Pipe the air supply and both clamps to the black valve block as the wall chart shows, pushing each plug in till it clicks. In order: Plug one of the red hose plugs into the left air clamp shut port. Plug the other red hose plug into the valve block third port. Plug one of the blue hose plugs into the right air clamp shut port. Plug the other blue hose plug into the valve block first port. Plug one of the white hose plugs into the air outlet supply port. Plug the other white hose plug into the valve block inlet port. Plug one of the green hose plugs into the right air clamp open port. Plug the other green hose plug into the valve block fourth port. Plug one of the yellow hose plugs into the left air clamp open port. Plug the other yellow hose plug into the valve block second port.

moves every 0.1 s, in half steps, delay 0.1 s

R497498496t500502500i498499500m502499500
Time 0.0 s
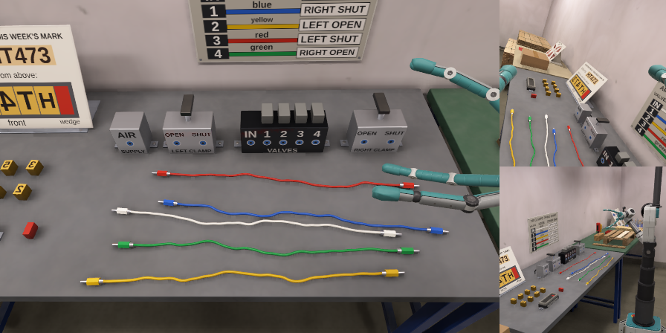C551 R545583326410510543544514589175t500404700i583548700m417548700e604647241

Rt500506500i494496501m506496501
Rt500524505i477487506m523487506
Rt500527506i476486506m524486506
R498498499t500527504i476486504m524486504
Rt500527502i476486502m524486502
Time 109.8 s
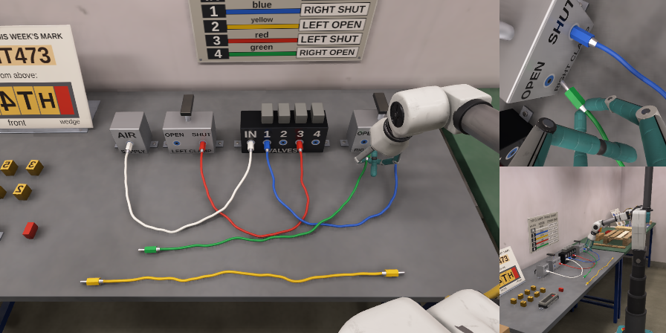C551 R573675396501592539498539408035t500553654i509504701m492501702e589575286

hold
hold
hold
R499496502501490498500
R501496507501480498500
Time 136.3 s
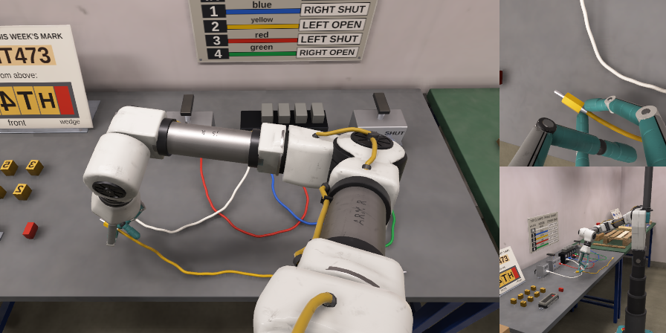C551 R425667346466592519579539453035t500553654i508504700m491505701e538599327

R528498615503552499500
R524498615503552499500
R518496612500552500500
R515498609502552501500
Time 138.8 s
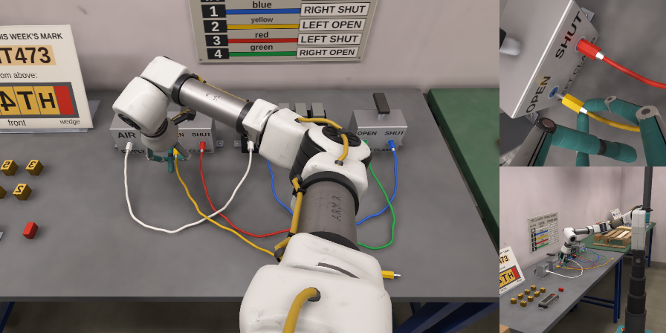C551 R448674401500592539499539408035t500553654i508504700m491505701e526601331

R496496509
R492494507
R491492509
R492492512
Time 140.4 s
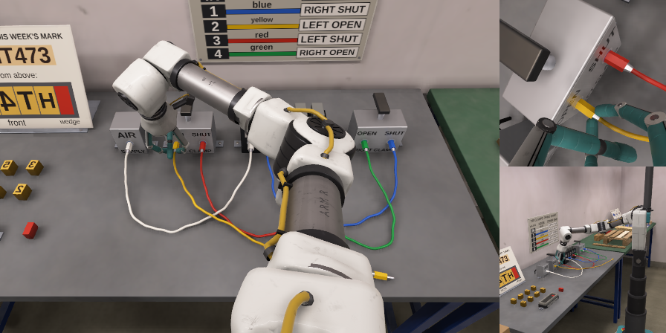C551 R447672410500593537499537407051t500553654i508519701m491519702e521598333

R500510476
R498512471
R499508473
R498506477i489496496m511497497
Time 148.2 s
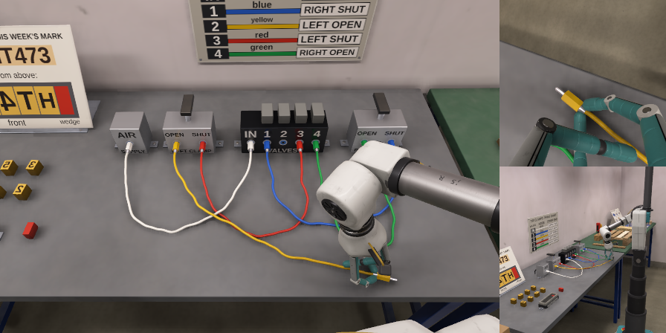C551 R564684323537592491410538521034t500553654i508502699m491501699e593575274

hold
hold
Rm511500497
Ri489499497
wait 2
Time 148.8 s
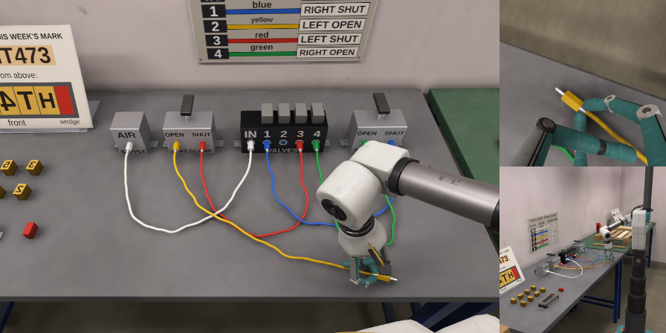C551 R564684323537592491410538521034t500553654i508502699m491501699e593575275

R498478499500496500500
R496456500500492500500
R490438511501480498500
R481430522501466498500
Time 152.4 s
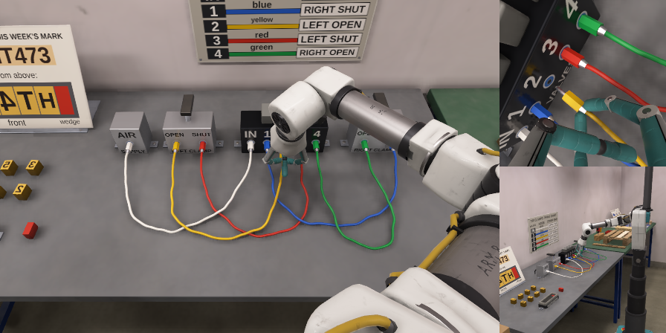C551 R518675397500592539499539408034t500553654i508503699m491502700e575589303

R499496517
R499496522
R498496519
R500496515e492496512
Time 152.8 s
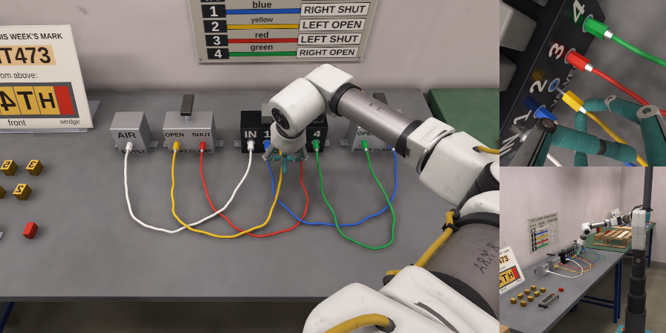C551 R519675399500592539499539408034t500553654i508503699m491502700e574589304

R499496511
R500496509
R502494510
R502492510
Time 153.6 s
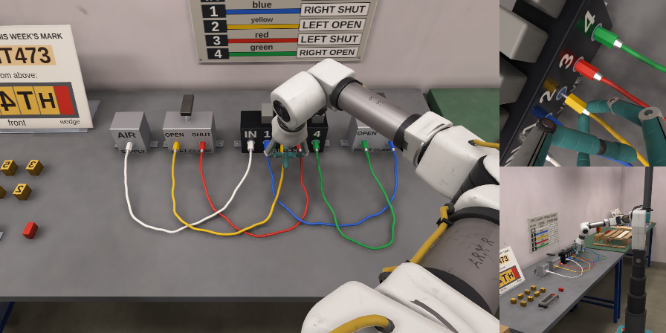C551 R520674403500592538499538408038t500553654i508508700m491507700e573589306

R498488532
R498488532
R499488535m511490496
R498488537503502499500i490487495m511487495
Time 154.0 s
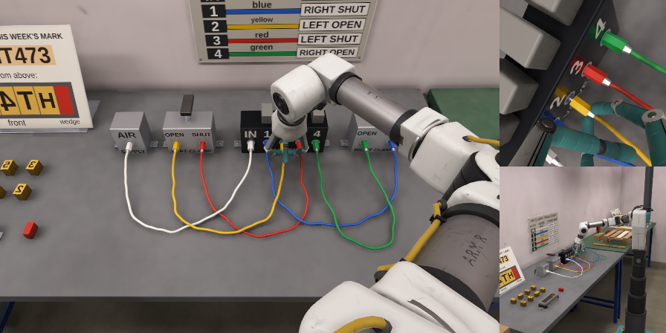C551 R520673406500593538499538407043t500553654i508513701m491513701e571589308

R498490537i489487495m511487495
R497490534
R499494526
R498500504
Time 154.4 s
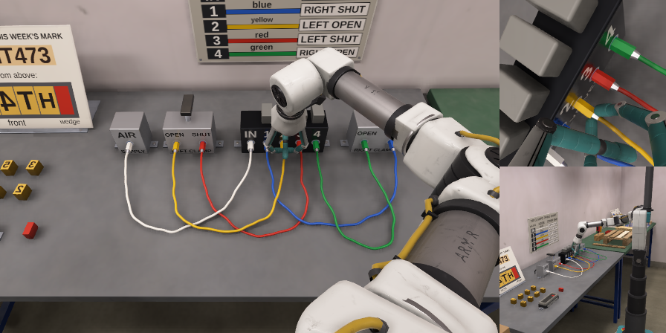C551 R520672409501593536499536407050t500553654i509519701m491518701e569589310

R499506488
R498510475
R498512471
R497508472
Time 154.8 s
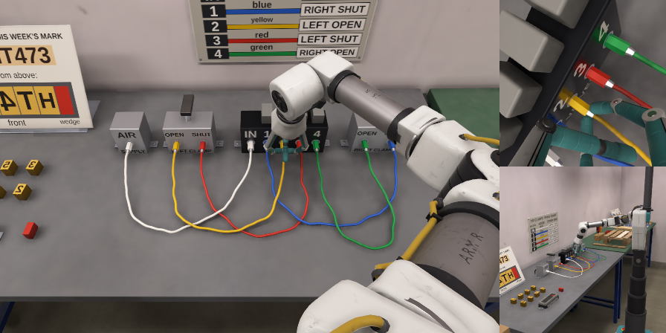C551 R520673407501593538499538407040t500553654i509509700m491509700e570589309

R498506477i488495496m511495496
Ri488500497m511500497
Ri489503497m511503497
Ri490505498m511504498
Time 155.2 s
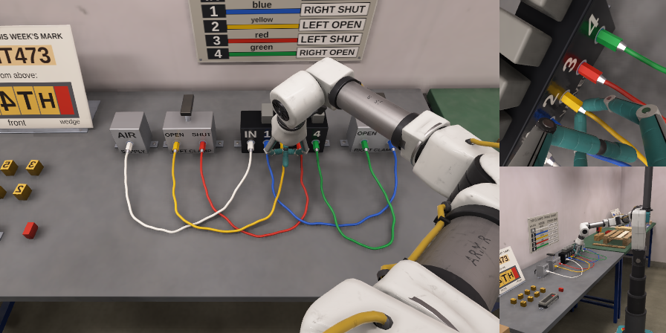C551 R520674404501592539499539408034t500553654i508502699m491502699e572589307

hold
hold
Ri510505499m490506499
Ri511506498m490505498
Ri511505498m490504497
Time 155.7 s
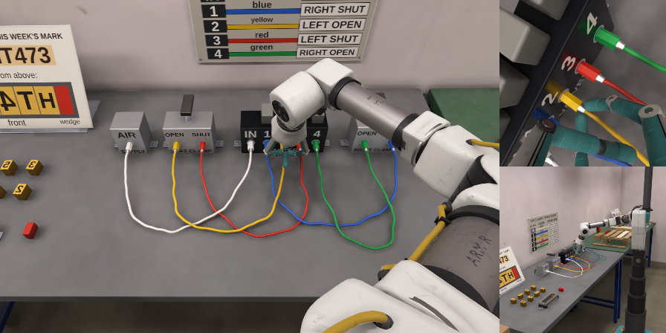C551 R520675404501592539499539408040t500553654i512505698m488506699e572589306

Ri503502501m497502500
Ri497500502m503501502
Ri495499502m504500502
Rm504499501
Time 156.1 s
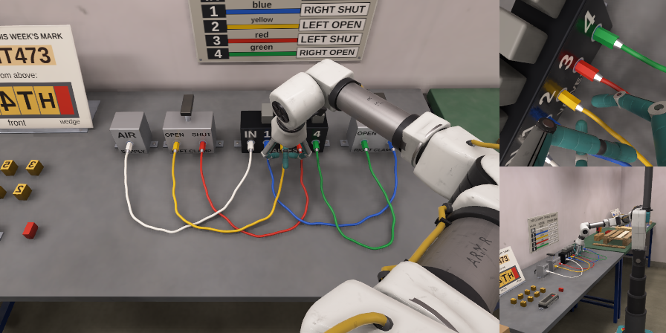C551 R520675403501592539499539408049t500553654i518509699m482508698e572589306

Ri498499500
Ri499500500
Ri499500500
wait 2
R498474486
R498450475498500499500
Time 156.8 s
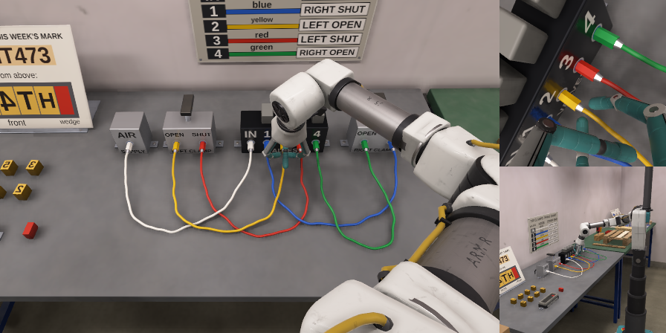C551 R520675403501592538499538408043t500553654i514508699m486507699e572589306

R499420455497500501500
R498402437496500500500
R499392422496500500500
R499392413
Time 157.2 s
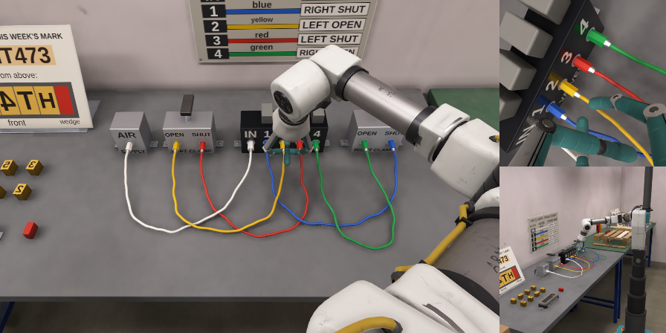C551 R520663397500593537499537407043t500553654i513508699m486507699e576585303

R497396406496500500500
R497398402494500499500
R497402397
R497406393
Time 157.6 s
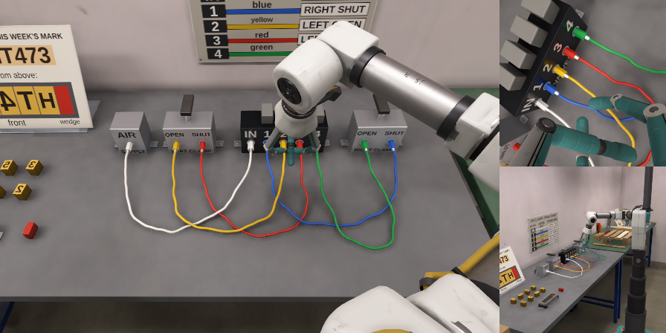C551 R519646382500593536499536407043t500553654i513508699m486507699e583577296

R497410388496498500500
R499414389496500500500
R498426400
R498438415496500500500
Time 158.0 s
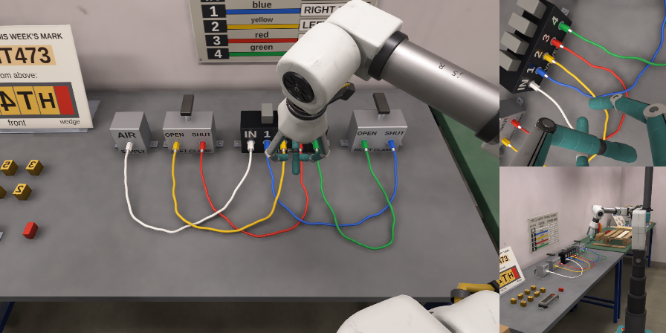C551 R519632364500594534499534406043t500553654i513508699m486507699e589570288

R497456435
R497468454
R497480472
hold
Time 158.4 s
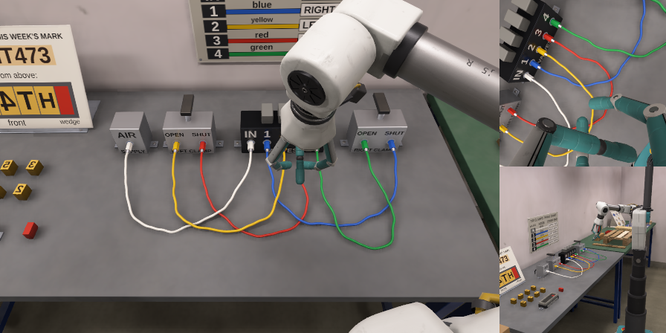C551 R519626355500594533499533406043t500553654i513508699m486507699e592566282

hold
hold
hold
Rt500437544i499500500m501500500
Rt500430544i504503500m496503500
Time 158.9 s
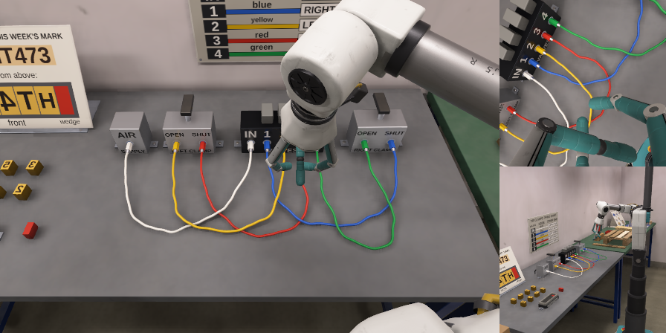C551 R519625353500594533499533406043t500553654i513508699m486507699e592566281

Rt500439529i509505500m491506500
Rt500468506i514508500m487508500
Rt500478502i515508500m485508500
Rt500480501i515509500m485508500
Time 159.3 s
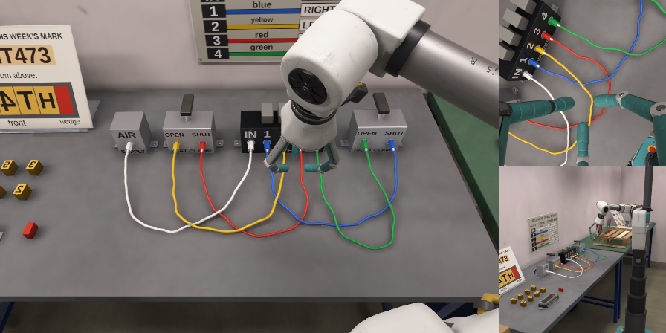C551 R519625354500595533499533405036t500478699i522513699m478513699e592566281

Rt500482500i515509500m485509500
Rt500483500i515509500m485509500
Rt500483500i515509500m485509500
Rt500483500i515509500m485509500
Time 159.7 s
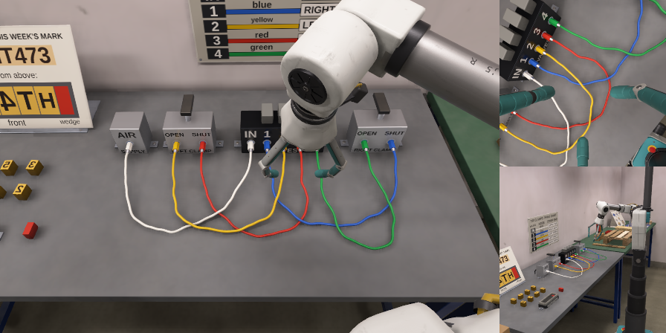C551 R519625354500595533499533405083t500451700i541524700m459524700e592566281

Rt500483500i515509500m485509500
Rt500484500i515508500m485509500
Rt500484500i515508500m485508500
Rt500484500i515508500m485508500
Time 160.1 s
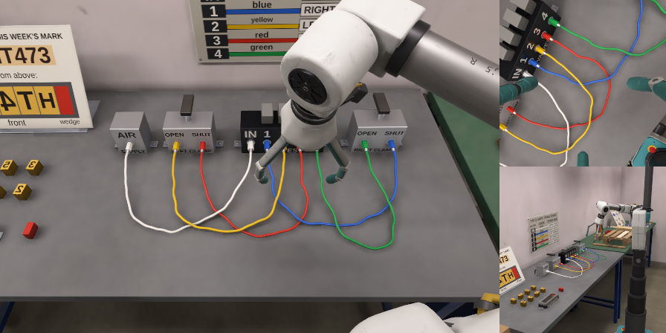C551 R519625354500595533499533405129t500429700i561536700m439536700e592566281

Rt500484500i515509500m486508500
Rt500486500i512507500m488507500
hold
Ri502501500m497502500
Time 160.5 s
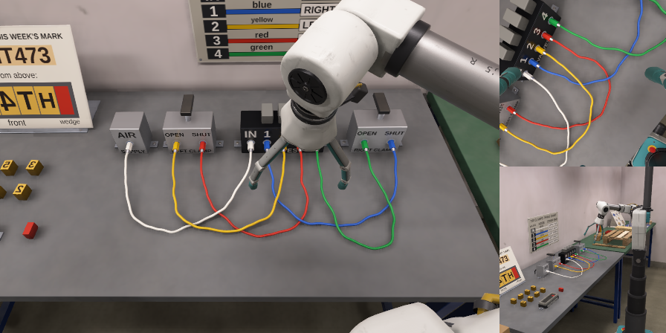C551 R519625354500595533499533405174t500407700i581547700m419546700e592566281

hold
hold
hold
hold
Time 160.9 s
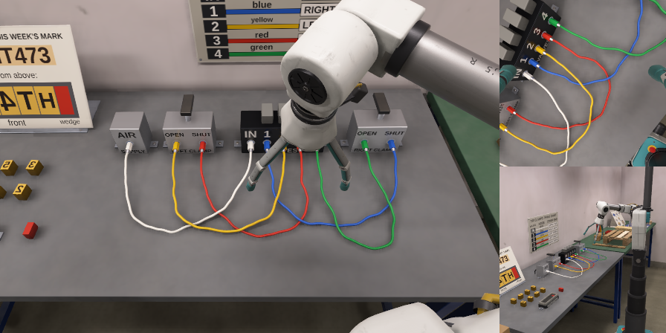C551 R519625354500595533499533405175t500404700i583548700m416548700e592566281

hold
hold
hold
hold
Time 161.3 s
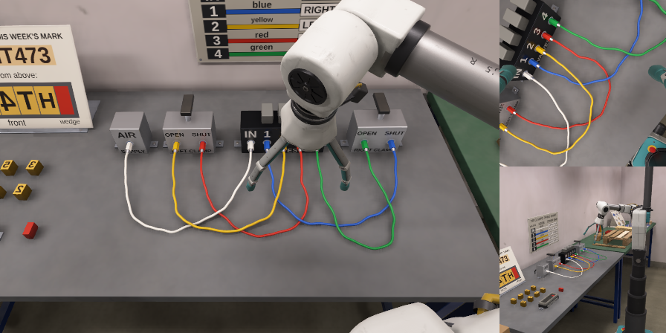C551 R519625354500595533499533405175t500404700i583548700m416548700e592566281

done
